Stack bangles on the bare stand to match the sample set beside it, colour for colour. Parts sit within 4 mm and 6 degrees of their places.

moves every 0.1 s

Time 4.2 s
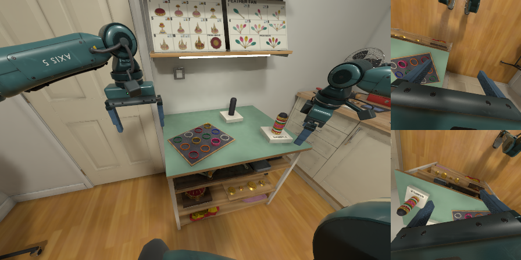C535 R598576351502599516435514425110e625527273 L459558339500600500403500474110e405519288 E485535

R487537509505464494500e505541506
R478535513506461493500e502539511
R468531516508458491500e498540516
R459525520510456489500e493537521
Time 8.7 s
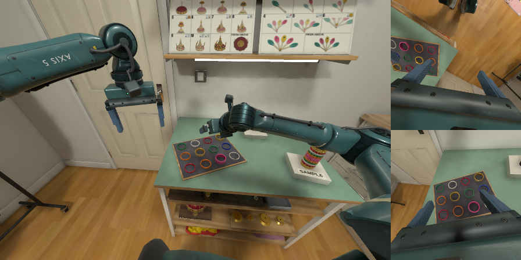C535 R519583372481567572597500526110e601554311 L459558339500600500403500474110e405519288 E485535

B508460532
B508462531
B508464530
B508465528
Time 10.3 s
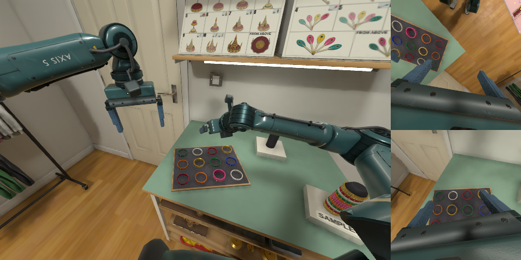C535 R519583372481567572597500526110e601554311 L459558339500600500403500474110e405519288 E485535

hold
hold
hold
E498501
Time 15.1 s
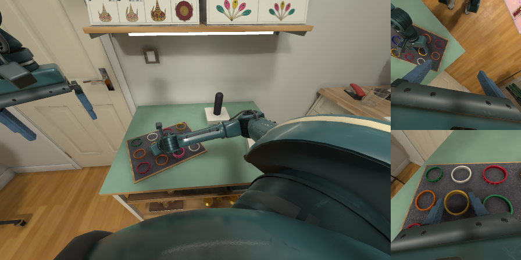C543 R447632367448567553571500570058e548577342 L420555316500600500421500438110e391517248 E462543

R507466506
R514464510500501500500
R524466518500505500500
R532472525500510500500
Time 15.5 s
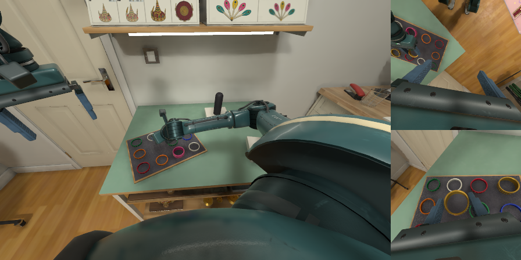C543 R455618372450567555574500567058e555569344 L420555316500600500421500438110e391517248 E462543

R538477530500512500500
R541478532500511500500
R542479532500510500500
R543478533500511500500
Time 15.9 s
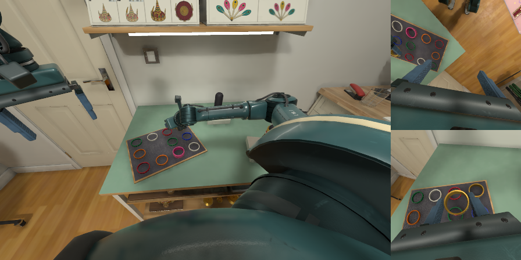C543 R472609385459567562584500554058e567562343 L420555316500600500421500438110e391517248 E462543

R543478533500511500500
R543479533500511500500
R543478534500511500500
R543479533500510499500
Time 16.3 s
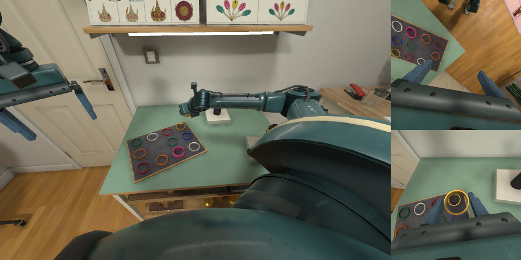C543 R490600399470567568592500540058e577555340 L420555316500600500421500438110e391517248 E462543

R544478533500511499500
R543479532500511500500
R544481533500512500500
R545484534500513500500
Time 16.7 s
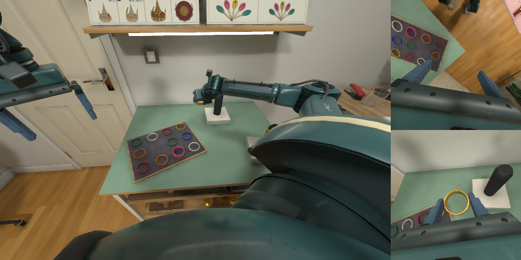C543 R509592413482567572597500525058e584550337 L420555316500600500421500438110e391517248 E462543

R546488535501512500500
R545492534501510500500
R545497534500509500500
R543499533500509500500
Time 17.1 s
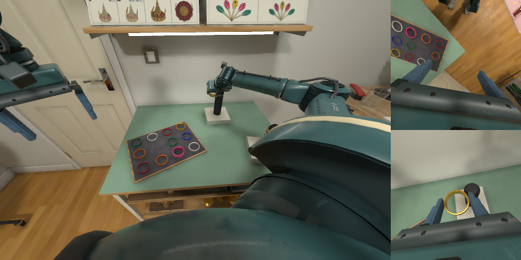C543 R528589427492567574599500510058e587548335 L420555316500600500421500438110e391517248 E462543

R535501527500508500500
R526501519500507500500e499497501
R514501510
hold
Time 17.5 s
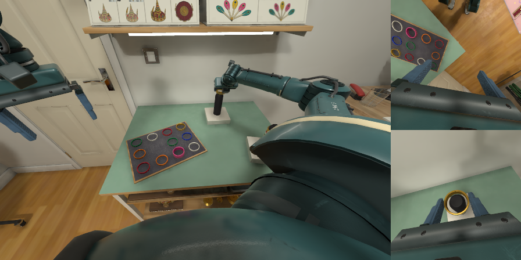C543 R537589434498567574600500502058e586547335 L420555316500600500421500438110e391517248 E462543

hold
hold
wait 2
R498508506
R497516510
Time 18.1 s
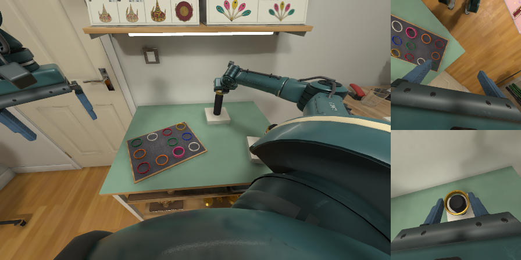C543 R537591435498567574600500503058e586548336 L420555316500600500421500438110e391517248 E462543

R498524508
R500529503
R500536500
R500543500
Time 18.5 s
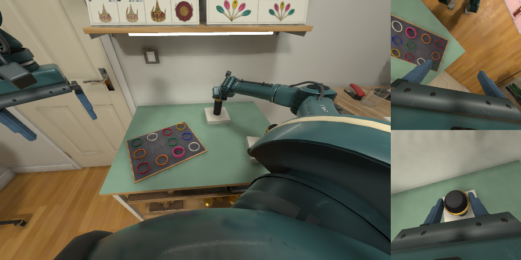C543 R536605436498567574600500503058e583551337 L420555316500600500421500438110e391517248 E462543

R500547500
R500547500
R500542500
R500536500
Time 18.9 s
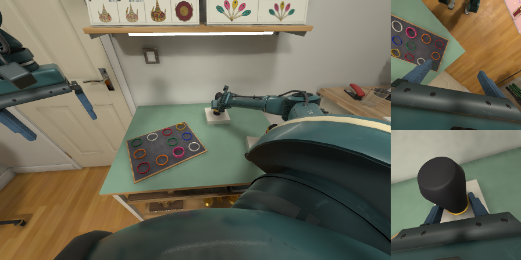C543 R537624436498567574600500503058e579558338 L420555316500600500421500438110e391517248 E462543

R500525500
R500514500500500500512
R500506500
hold
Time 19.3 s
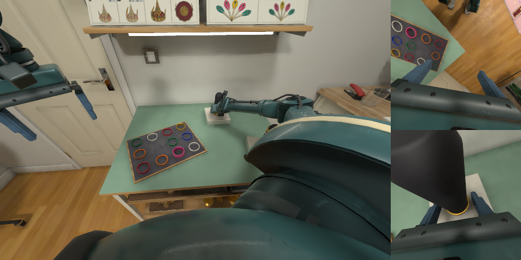C543 R537629436498567574600500503070e576561339 L420555316500600500421500438110e391517248 E462543

hold
hold
hold
R500494491500500500504
R501488480
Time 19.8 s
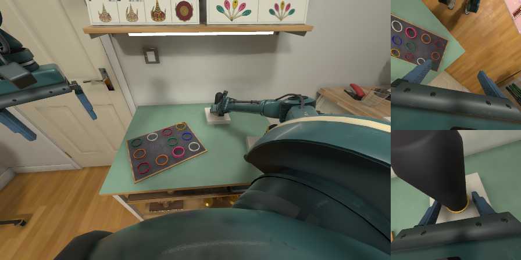C543 R537628434498567574600500503074e578561338 L420556316500600500421500438110e391517248 E462543

R501482469500499500500
R500480464500498500500
R495482463500496500500
R486486463500495500500
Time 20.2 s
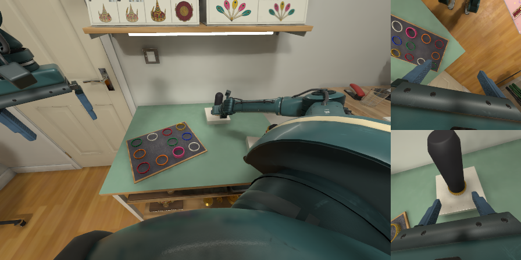C543 R535620419495567574600500507074e588554333 L420555316500600500421500438110e391517248 E462543

R472493463500492500500
R461498463500489500500
R456501463499487500500
R455501464499487500500
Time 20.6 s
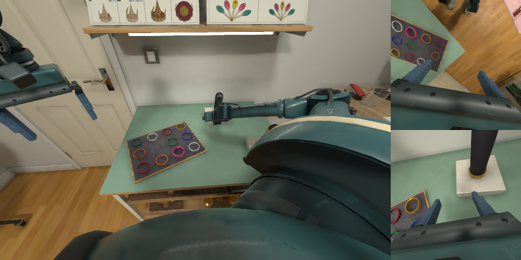C543 R519619404484567572597500522074e590553331 L420555316500600500421500438110e391517248 E462543

R455502464500488500500
R455502463500487500500e489507507
R455502463500487500500e488507508
R456500464500488500500
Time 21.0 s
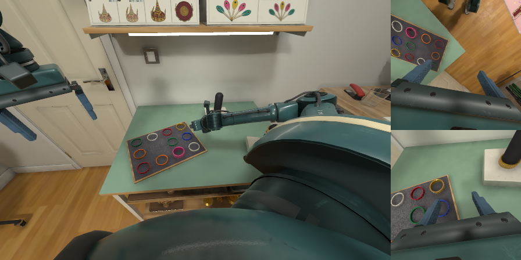C543 R500619389471567568592500540074e586556334 L420555316500600500421500438110e391517248 E462543

R455501462500488500500
R456501463500487500500
R456502463500487500500
R455502462500487500500
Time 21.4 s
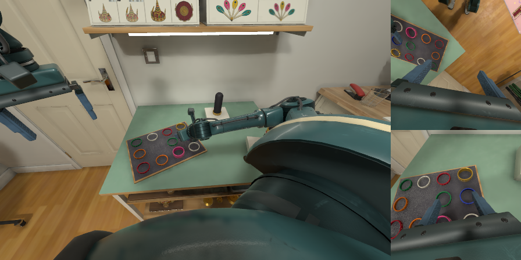C543 R481620373459567562583500555074e578562338 L420555316500600500421500438110e391517248 E462543

R456502463500488500500
R456501463500487500500
R456501463500486500500
R458502464500485500500
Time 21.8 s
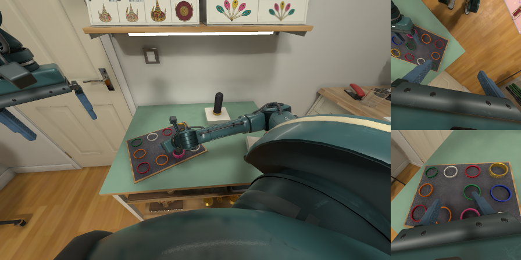C543 R463620358448567553571499570074e566569341 L420555316500600500421500438110e391517248 E462543

R458504464499486501500e468510506
R460506466499488500500e466511504
R460508467500490500500e464515501
R462510467500491500500
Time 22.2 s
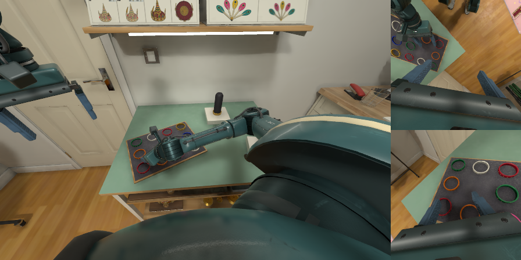C543 R446623344440567543558500581074e552574343 L420555316500600500421500438110e391517248 E462543

R468510472500493500500
R477508480500494500500
R488505489
hold
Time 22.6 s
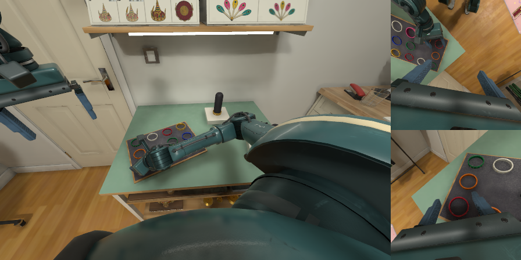C543 R437626336437567539553500585074e542578342 L420555316500600500421500438110e391517248 E462543

R500500500
hold
R500501500
R500509500
R500517500
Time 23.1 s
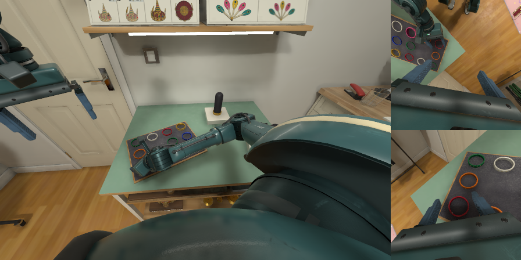C543 R437628337437567539553500585074e542579341 L420555316500600500421500438110e391517248 E462543

R501520500
R501518500
R501514500
R500509500
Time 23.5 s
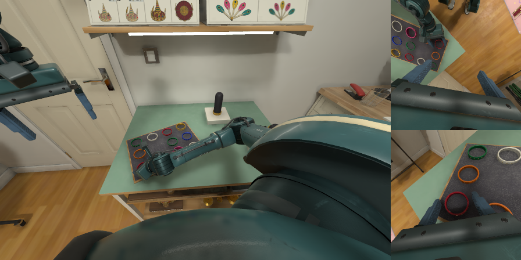C543 R438635337437567539553500585074e542582339 L420555316500600500421500438110e391517248 E462543

R500504500
hold
hold
R500500500500500500480
hold
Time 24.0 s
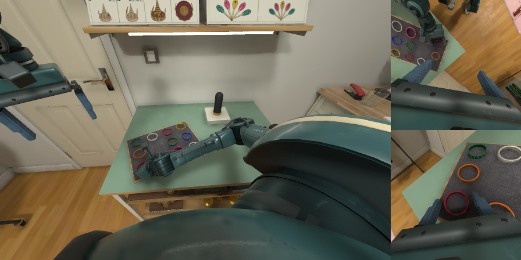C543 R438636337437567539553500585073e542582339 L420555316500600500421500438110e391517248 E462543

hold
hold
hold
hold
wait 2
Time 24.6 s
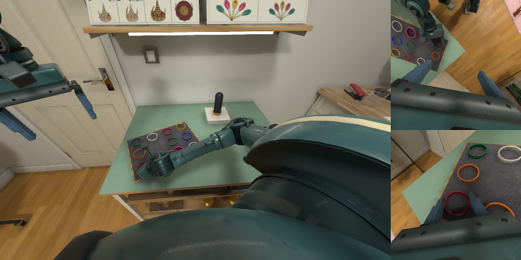C543 R438636337437567539553500585057e542583339 L420555316500600500421500438110e391517248 E462543

R500488500
R502476501
R507467507
R514465514500501500500
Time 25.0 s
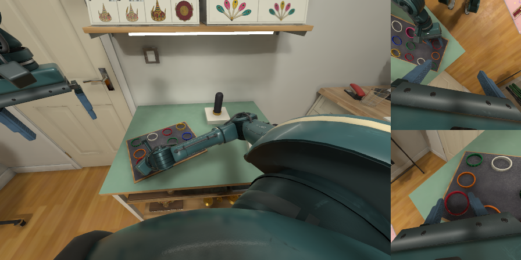C543 R440626338437567539553500585057e543579341 L420555316500600500421500438110e391517248 E462543

R522469524500506500500
R529476531500511500500
R534482536500513500500
R537483540500513500500
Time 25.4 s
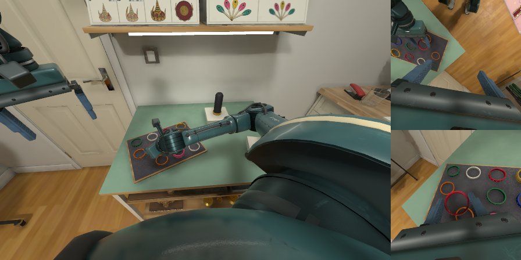C543 R452616352443567548565500576057e554571344 L420555316500600500421500438110e391517248 E462543

R538484541500512500500
R539483542500512500500
R539483541500511500500
R539483541500511500500
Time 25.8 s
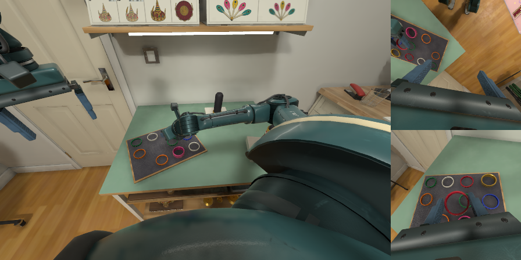C543 R469609369452567557576500564057e568563342 L420555316500600500421500438110e391517248 E462543

R539484541500512500500
R540483541500512500500
R540483540500512500500
R539483540501512500500
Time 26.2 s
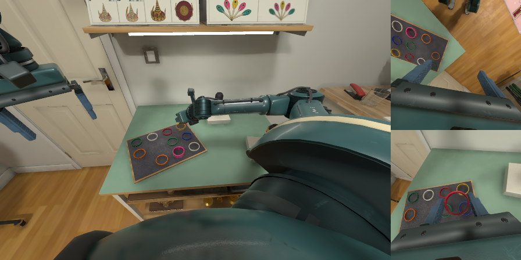C543 R486601386462567564587501550057e579555339 L420555316500600500421500438110e391517248 E462543

R539484540501511500500
R540484541500511499500
R540483541500512500500
R540483541500513500500
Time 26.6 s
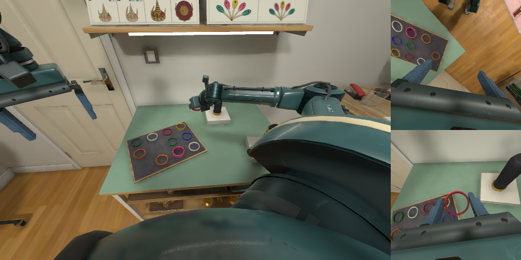C543 R503594403474567570594500535057e585550335 L420555316500600500421500438110e391517248 E462543

R539486539500513500500
R540487541500514500500
R540491541500512500500
R541494541500510500500
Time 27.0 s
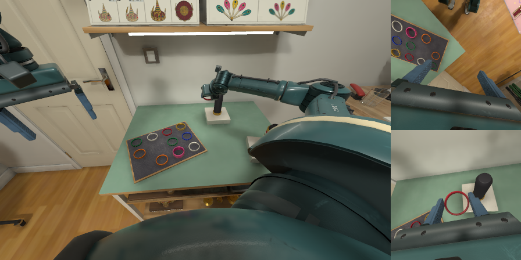C543 R520590420487567573598500518057e587548335 L420555316500600500421500438110e391517248 E462543

R541497541501510500500
R539500540501510500500e494498505
R531501532500509500500
R522501523500507500500
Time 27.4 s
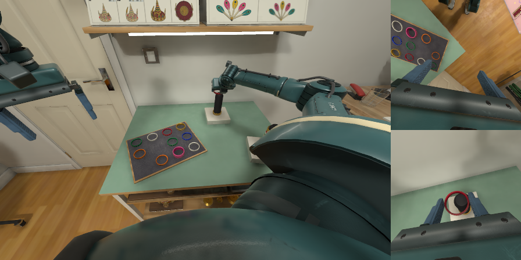C543 R535590434496567574600500504057e585548336 L420555316500600500421500438110e391517248 E462543

R512501512
hold
hold
hold
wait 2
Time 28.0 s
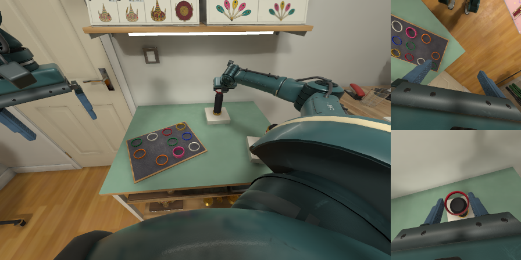C543 R537590436498567574600500502057e584548337 L420555316500600500421500438110e391517248 E462543

R500509500
R500518500
R499525500
R500527501
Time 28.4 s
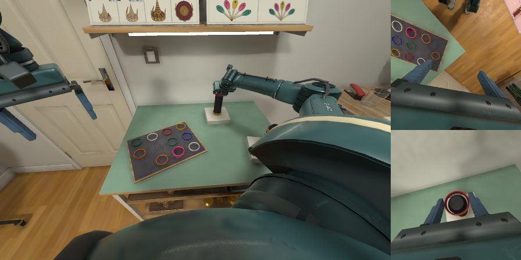C543 R536596436498567574600500503057e584550337 L420555316500600500421500438110e391517248 E462543

R500533500
R500539500
R499542500
R500541500
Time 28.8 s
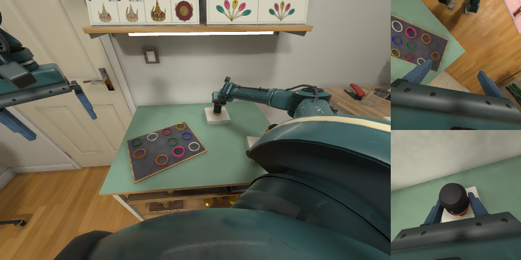C543 R536612436498567574600500503057e581555338 L420555316500600500421500438110e391517248 E462543

R500537500
R500530500
R499520500
R500511500500500500512
